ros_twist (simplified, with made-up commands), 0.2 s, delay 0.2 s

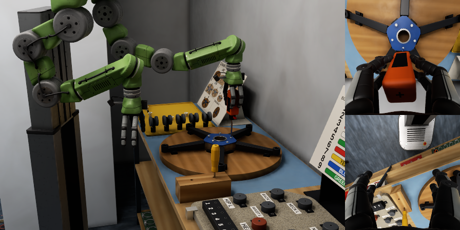R 264 -183 220, 0 0 -100, 0 100 0, 126, tips 18 -74 147, 18 74 147, -18 74 147, -18 -74 147. L 611 217 232, 2 0 -100, -38 93 -1, 33, tips 20 22 145, 18 -28 146, -18 -24 146, -18 25 146. Base. Camera 629 -1594 782, -15 94 -32, 99 15 -1

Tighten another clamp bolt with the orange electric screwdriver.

right_twist: {linear: {x: 0.004, y: 0.002, z: -0.001}, angular: {x: 0.00, y: 0.00, z: 0.00}}
right_gripper: {position: 0.126}
right_thumb: {thumb_x: 0.000, thumb_y: 0.000, thumb_z: 0.000}
right_index: {index_x: 0.000, index_y: 0.000, index_z: 0.000}
right_middle: {middle_x: 0.000, middle_y: 0.000, middle_z: 0.000}
right_ring: {ring_x: 0.000, ring_y: 0.000, ring_z: 0.000}
left_twist: {linear: {x: 0.002, y: 0.003, z: 0.019}, angular: {x: -0.01, y: 0.02, z: 0.21}}
left_gripper: {position: 0.019}
left_thumb: {thumb_x: 0.000, thumb_y: 0.000, thumb_z: 0.000}
left_index: {index_x: 0.000, index_y: 0.000, index_z: 0.000}
left_middle: {middle_x: 0.000, middle_y: 0.000, middle_z: 0.000}
left_ring: {ring_x: 0.000, ring_y: 0.000, ring_z: 0.000}
cmd_vel: {linear: {x: 0.000, y: 0.000}, angular: {z: 0.00}}
